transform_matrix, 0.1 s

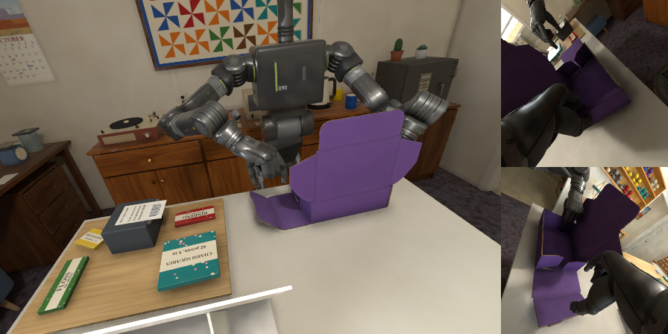R 505 -210 116, 9 16 -98, 49 85 19, 46, tips 15 4 125, 15 86 125, 7 44 74, -10 40 66, -21 39 60. L 516 102 58, 7 0 -100, -5 100 0, 0, tips 17 -38 124, 17 -56 126, 7 -45 62, -10 -43 56, -22 -41 51. Base. Camera 1023 -314 458, -87 9 -49, 16 98 -10
right matrix: -0.866 0.493 0.087 0.505 0.501 0.850 0.164 -0.210 0.006 0.185 -0.983 0.116; gripper: 0.046; thumb: 0.015 0.004 0.125; index: 0.015 0.086 0.125; middle: 0.007 0.044 0.074; ring: -0.010 0.040 0.066; little: -0.021 0.039 0.060
left matrix: -0.996 -0.052 0.074 0.516 -0.052 0.999 0.004 0.102 -0.074 0.000 -0.997 0.058; gripper: 0.000; thumb: 0.017 -0.038 0.124; index: 0.017 -0.056 0.126; middle: 0.007 -0.045 0.062; ring: -0.010 -0.043 0.056; little: -0.022 -0.041 0.051
base: 0.000 0.000 0.000

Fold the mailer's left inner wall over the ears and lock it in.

right matrix: -0.796 0.602 0.061 0.513 0.602 0.778 0.180 -0.226 0.061 0.180 -0.982 0.114; gripper: 0.040; thumb: 0.015 0.008 0.125; index: 0.015 0.081 0.125; little: -0.021 0.039 0.059
left matrix: -0.996 -0.054 0.072 0.516 -0.053 0.999 0.006 0.102 -0.072 0.002 -0.997 0.054; gripper: 0.001; thumb: 0.022 -0.057 0.117; index: 0.019 -0.037 0.117; middle: 0.006 -0.044 0.063; ring: -0.010 -0.043 0.055; little: -0.021 -0.041 0.051
